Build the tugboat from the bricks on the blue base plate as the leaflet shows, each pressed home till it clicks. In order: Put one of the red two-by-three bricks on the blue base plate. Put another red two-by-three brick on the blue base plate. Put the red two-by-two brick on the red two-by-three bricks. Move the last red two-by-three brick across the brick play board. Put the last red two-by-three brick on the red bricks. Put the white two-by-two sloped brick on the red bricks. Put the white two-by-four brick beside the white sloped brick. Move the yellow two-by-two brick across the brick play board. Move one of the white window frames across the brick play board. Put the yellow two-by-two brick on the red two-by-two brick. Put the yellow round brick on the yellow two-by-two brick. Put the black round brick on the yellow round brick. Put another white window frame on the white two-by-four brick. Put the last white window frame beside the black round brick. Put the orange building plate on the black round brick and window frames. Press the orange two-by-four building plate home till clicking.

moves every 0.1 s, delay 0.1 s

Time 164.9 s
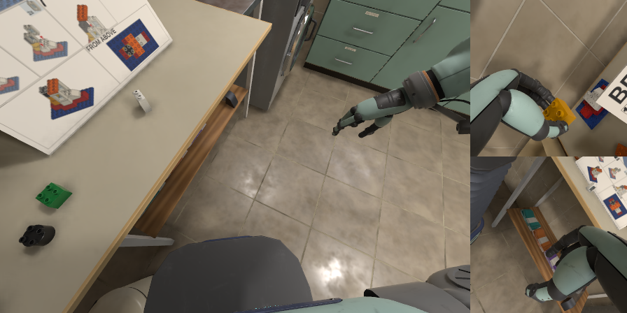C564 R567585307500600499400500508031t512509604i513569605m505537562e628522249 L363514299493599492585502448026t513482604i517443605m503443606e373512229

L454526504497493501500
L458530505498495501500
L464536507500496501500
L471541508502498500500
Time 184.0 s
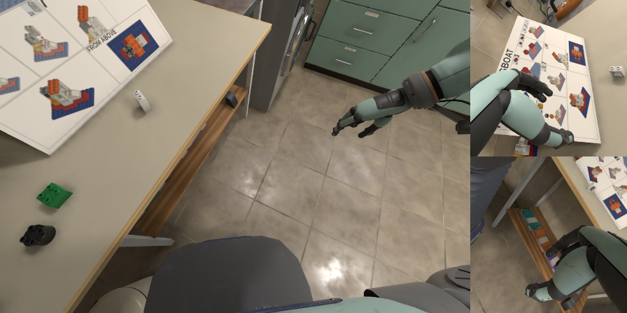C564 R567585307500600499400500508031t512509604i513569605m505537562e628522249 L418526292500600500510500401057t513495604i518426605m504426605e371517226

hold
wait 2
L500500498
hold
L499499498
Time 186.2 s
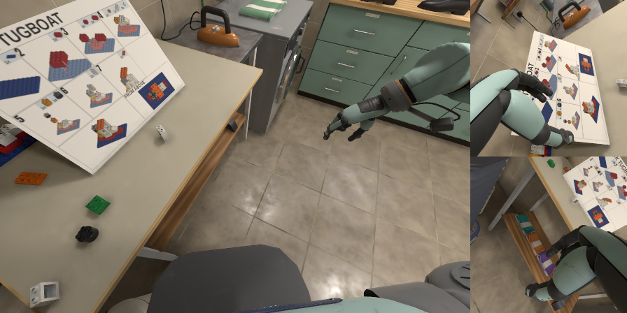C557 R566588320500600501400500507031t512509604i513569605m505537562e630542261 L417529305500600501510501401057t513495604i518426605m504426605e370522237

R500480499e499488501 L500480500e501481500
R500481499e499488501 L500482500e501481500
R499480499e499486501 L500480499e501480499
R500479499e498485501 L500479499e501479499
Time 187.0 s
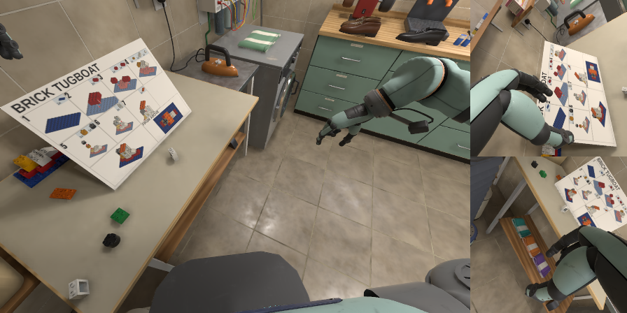C553 R564592330500600500400500507031t512509604i513569605m505537562e628550270 L415533314500600501511501401057t513495604i518426605m504426605e370525245

R500479499e498482501 L500479500e502478499
R500481499e498484501 L500480499500500500500e501480500
R500478499e498482501 L500478499e501479500
R500477499e498480501 L500478500e501477499
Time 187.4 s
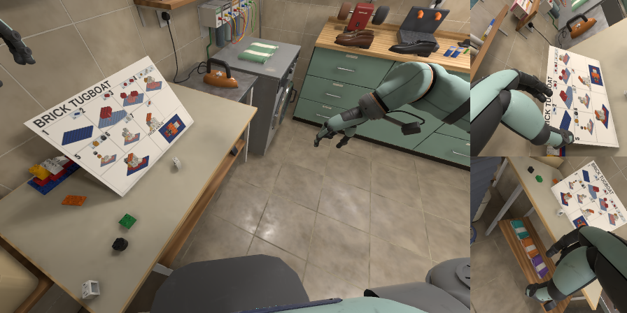C551 R564593334500600500400500507031t512509604i513569605m505537562e627551274 L415533318500600501511501401057t513495604i518426605m504426605e370525248

R499480499499500500500e498481501 L500481499e501477498
R500485499e498482501 L499484499e500479497
R500489499e499487500 L499489500499500500500e500485498
R500494499e499494500 L500494499e501492500
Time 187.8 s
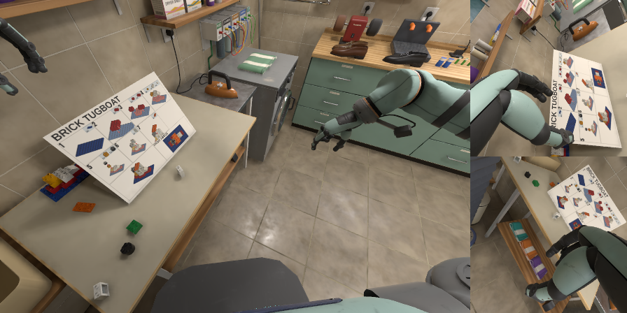C550 R564596337500600499400500507031t512509604i513569605m505537562e626553277 L415536322500600500511500401057t513495604i518426605m504426605e370526250

L500498499
hold
hold
hold
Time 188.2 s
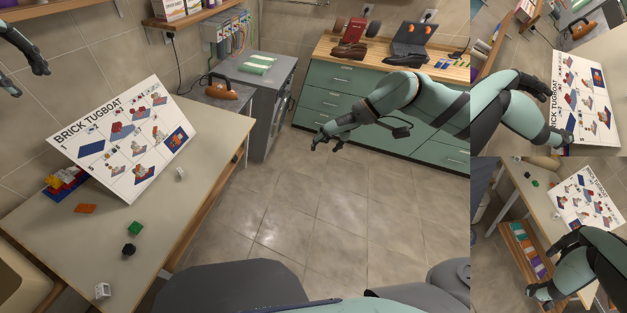C550 R564596337500600499400500507031t512509604i513569605m505537562e626552277 L415537322500600499510499401057t513495604i518426605m504426605e370524250

hold
L500507494501504500500
L501519490501509500500
R499498499 L501533485500514500500
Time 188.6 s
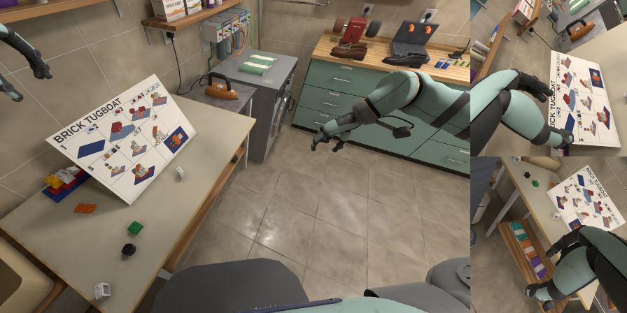C550 R564596337500600499400500507031t512509604i513569605m505537562e626552277 L415540321500600500506500400057t513495604i518426605m504426605e370525248

L501544481500518500500
L502548479500520500500
L502548478500520500500
L503548479500520500500
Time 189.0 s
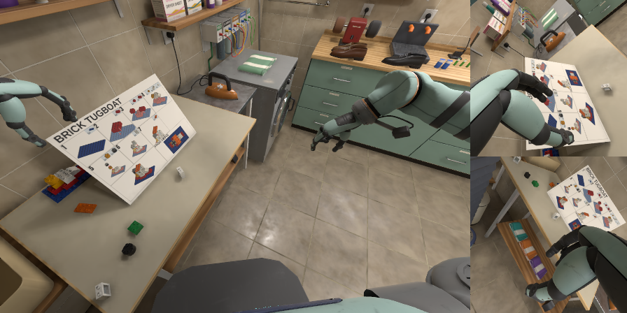C550 R564596337500600499400500507031t512509604i513569605m505537562e626552277 L416560313499600500479500402057t513495604i518426605m504426605e368525232

L503548480500520500500
L503548480500520499500
L503548480500520499500
L502548480500520500500
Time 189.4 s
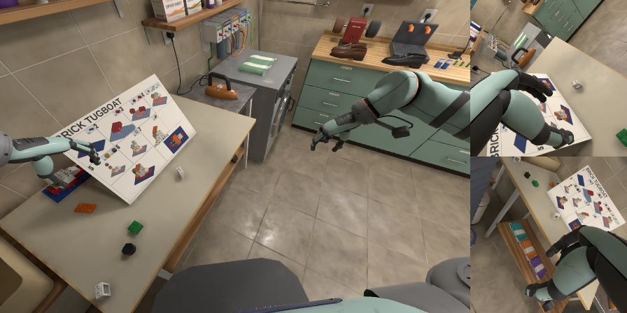C550 R564596337499600499400500507031t512509604i513569605m505537562e626553277 L417579305500600500453500411057t513495604i518426605m504426605e370521222

L502549479500520500500
L502548479500520500500
L502548479500520501500
L503548479500520501500
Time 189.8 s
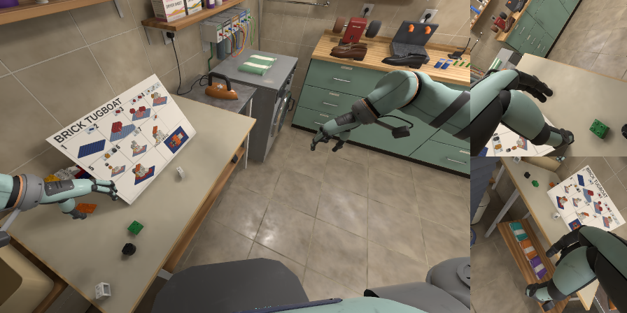C550 R564596337500600499400500507031t512509604i513569605m505537562e626552277 L418602296500600500429500430057t513495604i518426605m504426605e369525225

L503548479500521501500
L502548480500520500500
L502546480500519500500
L501535484500516501500
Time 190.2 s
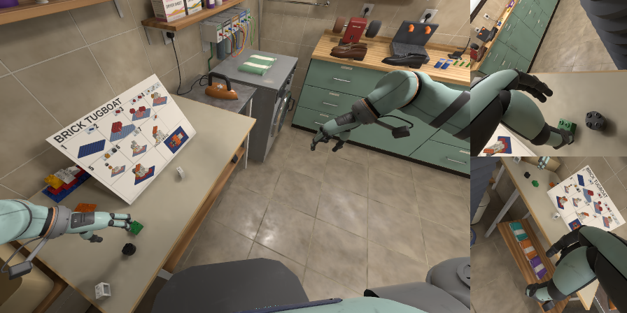C550 R564596337500600499400500507031t512509604i513569605m505537562e626552277 L419627287500600500409501458057t513495604i518426605m504426605e365536231

L501523489500511501500e498515509
L501511494
L501502497500502500500
hold
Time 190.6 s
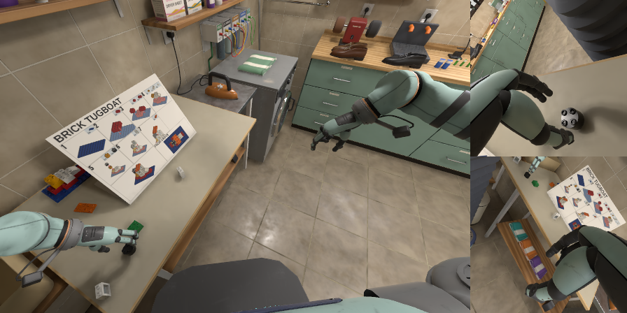C550 R564595337500600499400500507031t512509604i513569605m505537562e626552277 L420637283500600500404500470057t513495604i518426605m504426605e364544235

hold
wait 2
L499498500
hold
L500498500
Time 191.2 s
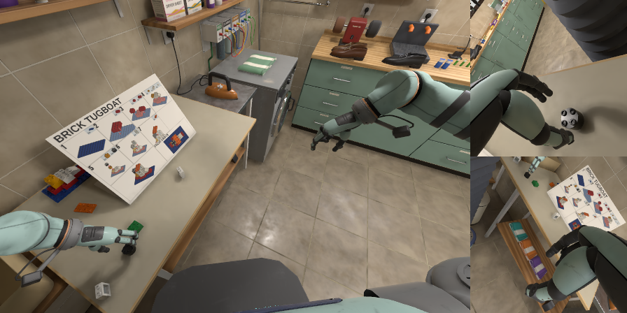C550 R564595337500600499400500507031t512509604i513569605m505537562e626552277 L420636283500600500404500471057t513495604i518426605m504426605e364544235

hold
hold
hold
L501505499t500494500i500505500m500505500
L501512499
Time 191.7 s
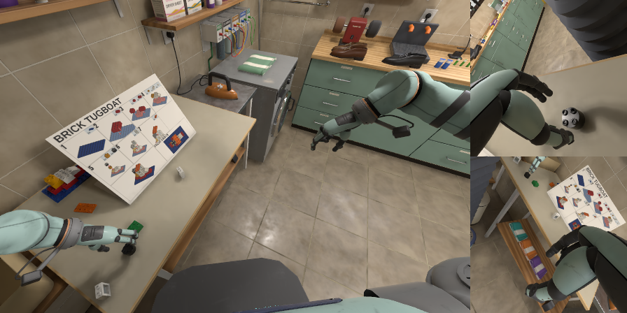C550 R564595337500600499400500507031t512509604i513569605m505537562e626552277 L420637283500600500404500471057t513495604i518426605m504426605e364544235

L501515499t500494500i500505500m500505500
L500515499500501500500t500495500i500505500m500505500
L500514499t500496500i500505500m500505500
L500511499t500496500i500505500m500505500
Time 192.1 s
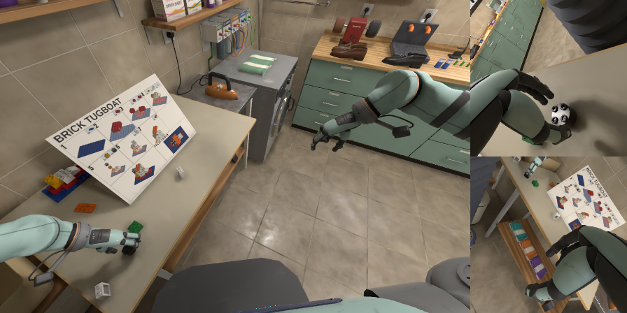C550 R564595337500600499400500507031t512509604i513569605m505537562e626552277 L420644283500600500404500472043t513488604i518433605m504432605e364549237

L500506499t500496500i500505500m500505500
Lt500496500i500505500m500505500
Lt500496500i500505500m500505500
Lt500496500i500505500m500504500
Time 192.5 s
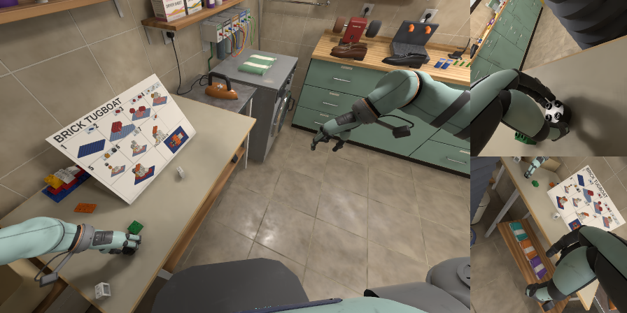C550 R564595337500600499400500507031t512509604i513569605m505537562e626552277 L420646283500600500404500472033t513484604i518439605m504439605e364552238

Lt500496500i500505500m500504500
Lt500501500i500501500m500504500
L500497499m500505500
L500489499501498500500t500496499i500504499m499500500
L497480501501496500500t501487498i500508498m500501499
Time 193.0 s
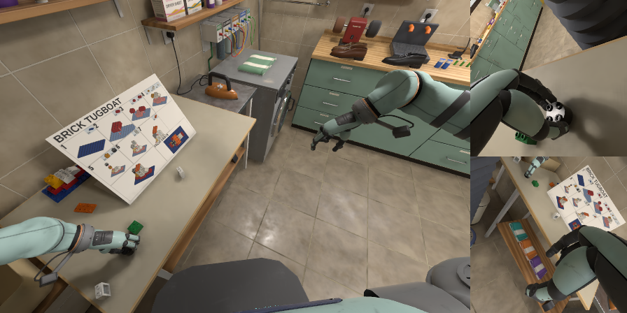C550 R564595337500600499400500507031t512509604i513569605m505537562e626552277 L420646283500600500404500472029t513484605i518442606m504443605e364552238

L485475509500491500500t501485497i500508498
L473475517500485500500t501487498m500502499
L465480522500482500500t501487497i499509498m500504499
L460486525500482500500t501486497i499510498
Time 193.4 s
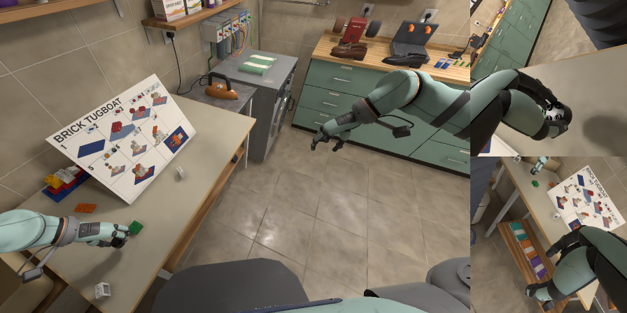C550 R564595337500600499400500507031t512509604i513569605m505537562e626552277 L413637287500600501409500459026t513481604i518443605m503442605e364543234

L458489526500482500500t501484496i499512497m500505498
L458489526500482500500
L458490526501482500500
L459491525501482500500
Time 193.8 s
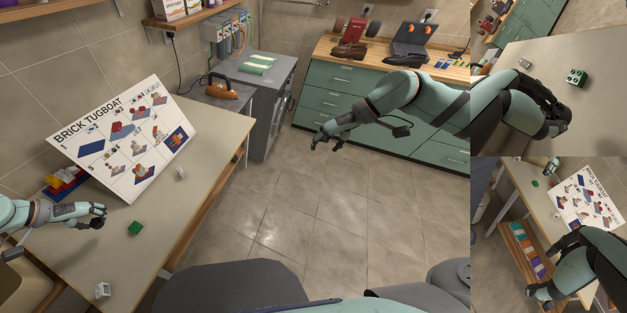C550 R564596337500600499400500507031t512509604i513569605m505537562e626552277 L398632298500600500422500438025t513481604i518443606m503443605e365540232

L459491525500482501500
L459491525500482501500
L459491526501483501500
L458491526501482501500e500505513
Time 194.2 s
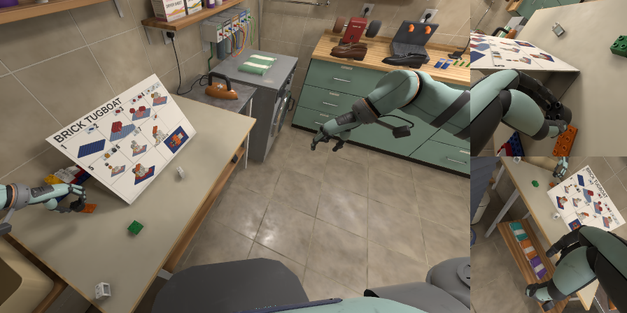C550 R564595337500600499400500507031t512509604i513569605m505537562e626552277 L377628311501600500444500417025t512481604i518443606m503443605e364541234

L458492526500482501500
L459492526500482501500
L459493526500482501500
L459493526500482501500
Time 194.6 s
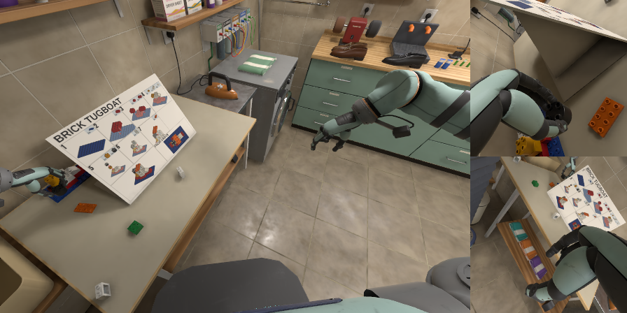C550 R564595337500600499400500507031t512509604i513569605m505537562e626552277 L358625323501600500469500405025t512481604i518443606m503443605e365545240

L459495526501482501500
L461498525501483501500
L472506518500486501500
L485512510500489501500
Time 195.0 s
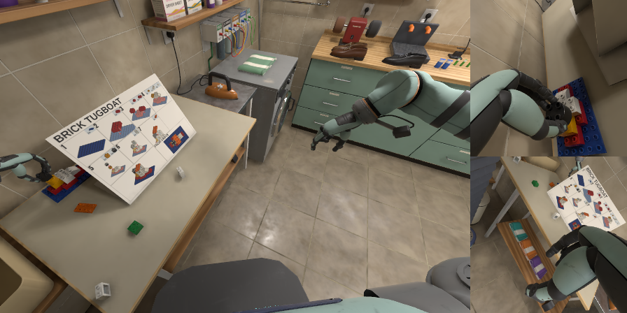C550 R564595337500600499400500507031t512509604i513569605m505537562e626552277 L340623335501600500495501400025t512481604i518443606m503443605e366551251

L494508504
hold
hold
hold
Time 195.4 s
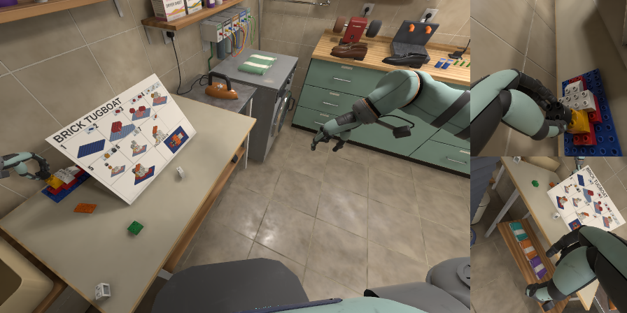C550 R564595337500600499400500507031t512509604i513569605m505537562e626552277 L336627337501600500505500400025t512481604i518443606m503443605e368555255

hold
hold
L501499499
L502499499
hold
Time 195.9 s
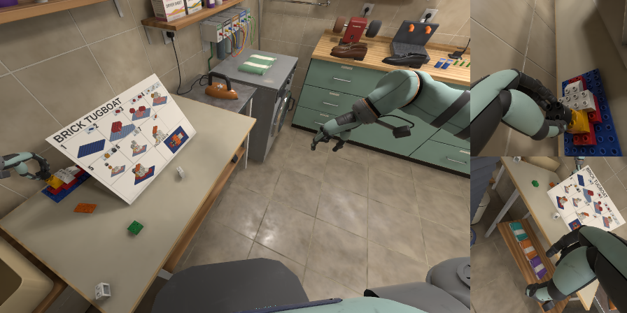C550 R564595337500600499400500507031t512509604i513569605m505537562e626552277 L336627337500600500505500400025t512481604i518443606m503443605e368555255

hold
hold
L499501499501498498500
L498504499502497496500
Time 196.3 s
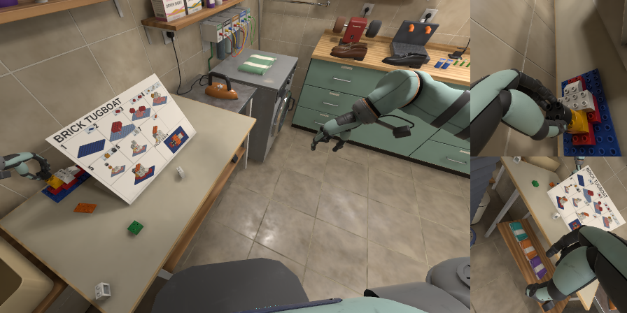C550 R564595337500600499400500507031t512509604i513569605m505537562e626552277 L336627337501600501505501400025t512481604i518443606m503443605e368555255

L499504499
L500502499
L501500499
L501500499
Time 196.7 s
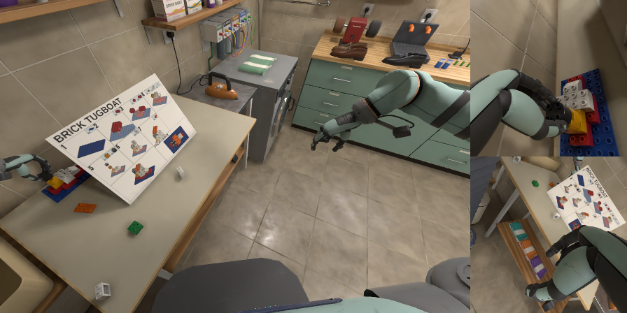C550 R564595337500600499400500507031t512509604i513569605m505537562e626552277 L336629338504600502507502400025t512481604i518443606m503443605e368557255

L501501499t503484496i499512496m501504499
L501501499
hold
hold
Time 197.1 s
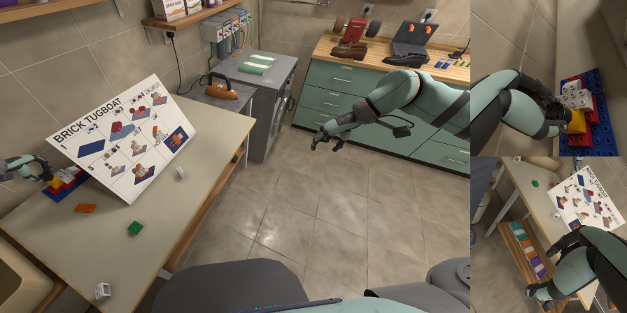C550 R564595337500600499400500507031t512509604i513569605m505537562e626552277 L336630338504600502507502400025t513481604i518443605m504443605e368558256

L500501499t503475492i499517494m500507498
L501502499t504469488i499521492m500509497
L501503499
L501505499t504468488i499522492m501510497
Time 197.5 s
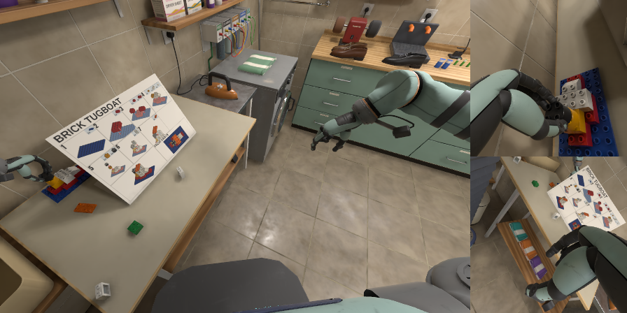C550 R564595337500600499400500507031t512509604i513569605m505537562e626552277 L335630338504600502507502400024t513480604i518443605m503443605e368558256

L501507499
L500508499
hold
hold
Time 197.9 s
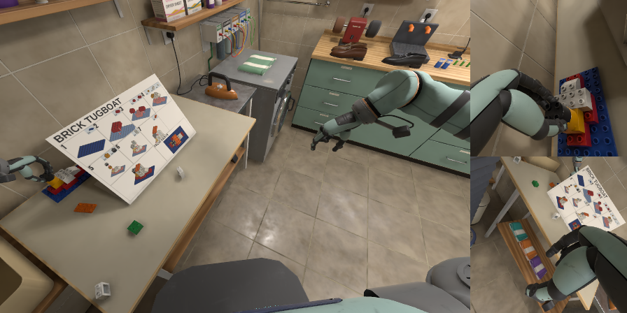C550 R564596337499600499400500507031t512509604i513569605m505537562e625552278 L335631338504600503507502400024t513480604i517443605m504443605e368560257

hold
L501502499500500500500t502483496i500511497m500505499
L501499499t500499500i500501500m500501500
L501498499t500501500i500499500m500499500
Lt500501500i500498500m500498500
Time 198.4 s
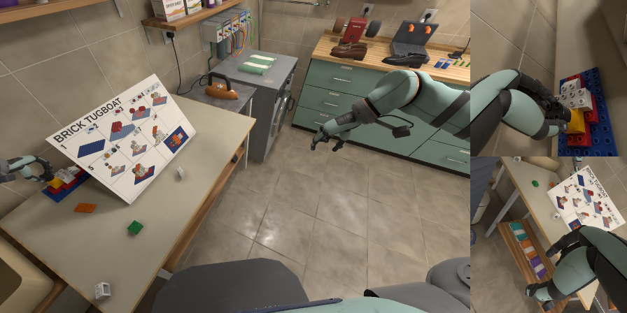C550 R564595337500600499400500507031t512509604i513569605m505537562e626552277 L336630338503600503507502400026t513481605i518443605m504443605e368559256

Lt500501500i500498500m500498500
L501498498t500502500i500497500m500497500
L501497499t500507500i500492500m500492500
L500496499t500506500i500494500
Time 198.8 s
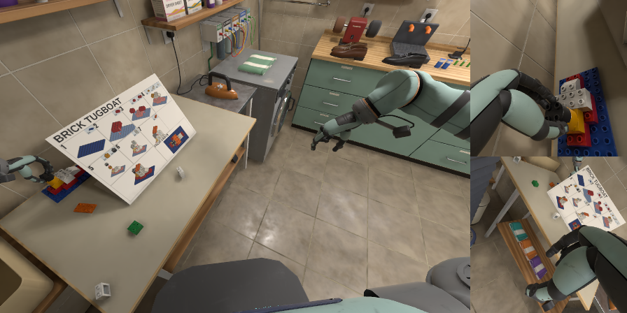C550 R564595337500600499400500507031t512509604i513569605m505537562e626552277 L336630337504600502507502400030t513483605i518440605m504440605e368558255

L500496499t500503500m500495500
hold
hold
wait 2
L500497498
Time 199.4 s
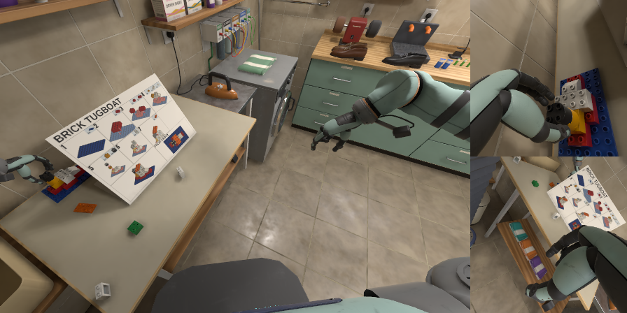C550 R564595337500600499400500507031t512509604i513569605m505537562e626552277 L336630338504600503507502400042t512488605i518434605m504434605e368558255

hold
hold
hold
L501490499
L501481499
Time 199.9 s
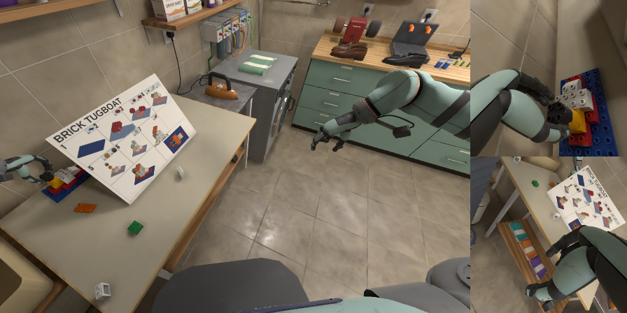C550 R564595337500600499400500507031t512509604i513569605m505537562e626552277 L336629337504600503507502400041t512488605i518434605m504434605e368558255

L501478499
L501479499
L501487499
hold
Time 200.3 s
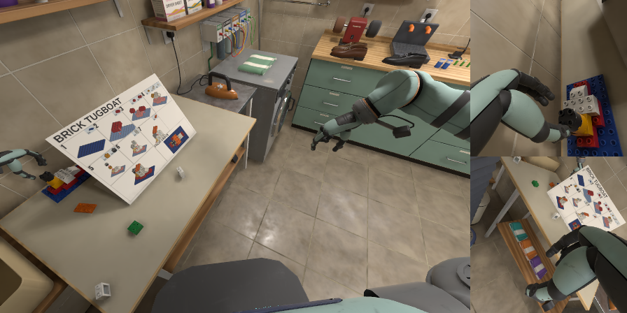C550 R564595337500600499400500507031t512509604i513569605m505537562e626552277 L336622337503600502507502400041t512488605i518434605m504434605e367553253

hold
L501499499
Li500499500
Lt500502500i499496500m500504498
Lt500509501i498489501m500518489
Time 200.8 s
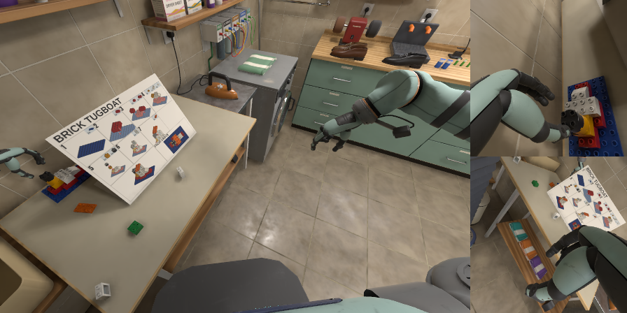C550 R564595337500600499400500507031t512509604i513569605m505537562e626552277 L336621337504600502507502400042t512488605i518434605m504434605e367552253

Lt500517500i496482500m501528473
Lt500520498i496482498m501524465
Li497488497m501513472
Lm501503483
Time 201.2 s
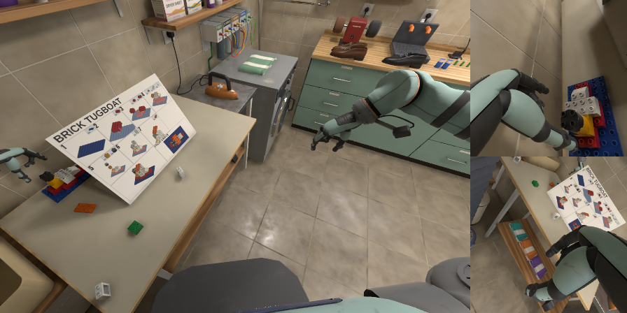C550 R564595337500600499400500507031t512509604i513569605m505537562e626552277 L336621337504600503507502400055t512505604i514414605m505462575e367552253

Lm501501492
Lm500500496
Lm500500498
L501495499501502500500t500491501i500504500
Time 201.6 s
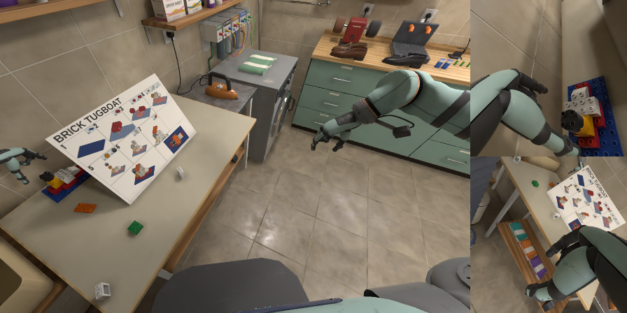C550 R564595337500600499400500507031t512509604i513569605m505537562e626552277 L336621337504600503507502400059t512510603i513414605m505464563e367552253

L501487499500507500500t500490501i500510500
L505480497500513501500t500491501i500510500
L517479491500521501500t500493500
L530484485499527501500t500495500i500501499
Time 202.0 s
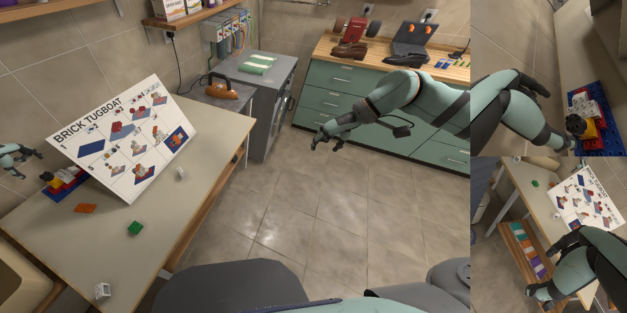C550 R564595337500600499400500507031t512509604i513569605m505537562e626552277 L338615337503600502492503400044t513501604i513425606m505464562e367552252

L539496481498529502500t500494500i500502500
L543508479499530503500t500498500i499500500
L543513475499530503500i499500500
L541513470499530502500i500499500
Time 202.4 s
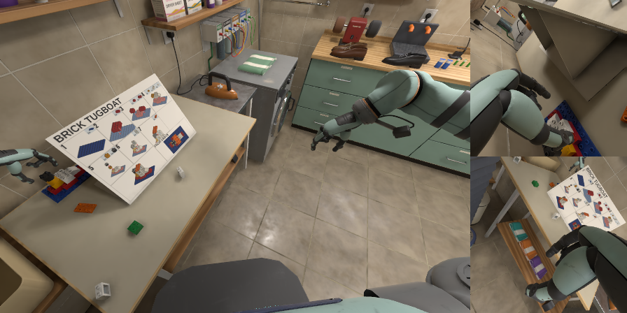C550 R564595337500600499400500507031t512509604i513569605m505537562e626552277 L352615330500600500455500410038t513495604i513426605m505464562e365549246

L539509467499530501500
L537506465498530501500
L537502463497530501500
L536499462496530501500
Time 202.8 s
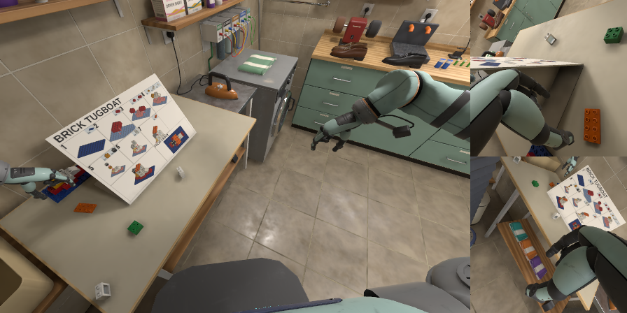C550 R564595337500600499400500507031t512509604i513569605m505537562e626552277 L371619314495600500417496444039t512496604i513425605m505464562e364546239

L534497461495529503500
L532497460495529504500
L531496458496529505500
L530497457498529505500
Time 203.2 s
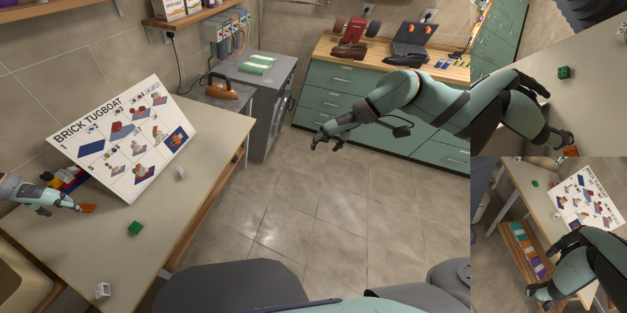C550 R564595337500600499400500507031t512509604i513569605m505537562e626552277 L385619297489599497402488485039t512496604i513425605m505464562e365540234

L530499457499529503500
L529501457499530500500
L528503458498530496500
L528505460497529493500
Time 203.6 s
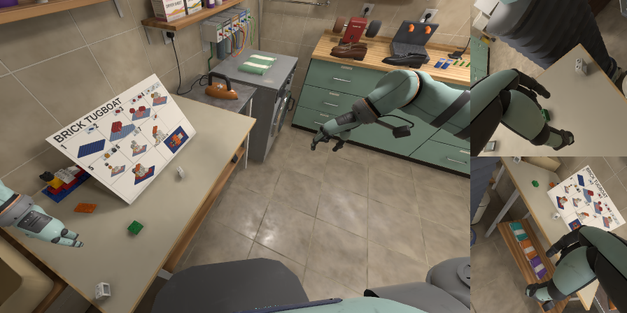C550 R564595337500600499400500507031t512509604i513569605m505537562e626552277 L396619282484599502404484524039t512496604i513425605m505464562e366533230

L528507461496528492500
L528510463496529493500
L525518466497529494500
L520524472497527496500e495530515
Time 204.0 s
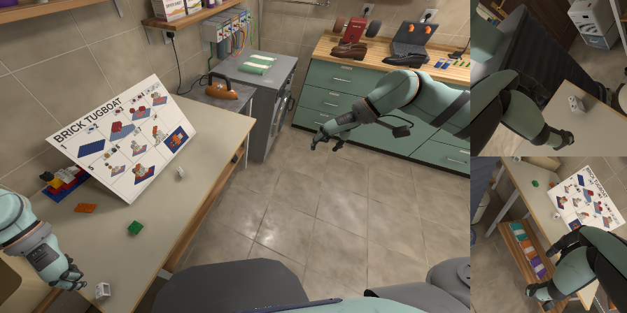C550 R564595337500600499400500507031t512509604i513569605m505537562e626552277 L410623263497600502427496568039t512496604i513425605m505464562e365536230

L511523484498521498500
L504518494499514499500
L501510498
hold
